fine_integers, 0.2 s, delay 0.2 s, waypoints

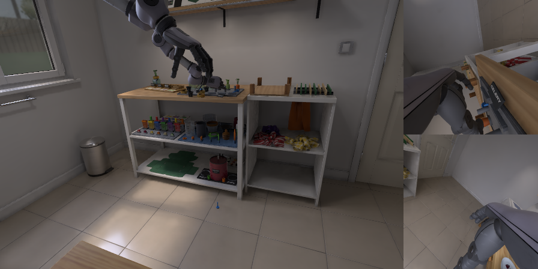R 354 -517 1130, 0 0 -100, 100 0 0, 96, tips 15 -12 123, 26 105 124, 5 106 125, -16 106 122, -40 102 103. L 312 375 927, 34 85 -41, -93 35 -5, 43, tips 15 -7 121, 24 -86 123, 5 -44 74, -11 -40 66, -27 -37 60. Base. Camera 549 -1194 1206, -23 90 -37, 97 22 -6
35394,-51708,113029,-22204,-22220,0,9600,1501,-1205,12306,2592,10542,12444,500,10633,12532,-1610,10618,12174,-3972,10202,10318,31192,37545,92665,-12027,16865,7205,4306,1513,-672,12104,2412,-8591,12278,500,-4366,7438,-1131,-4007,6582,-2698,-3732,5971,0,0,0

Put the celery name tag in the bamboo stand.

35398,-51704,113032,-22204,-22217,3,9600,1499,-1201,12307,2592,10539,12445,500,10631,12533,-1610,10615,12175,-3972,10200,10320,31077,37488,91299,-12047,16977,7062,3467,1519,-1193,11604,2399,-8214,11815,500,-4415,7473,-1150,-4004,6592,-2725,-3726,5980,52,-45,-9
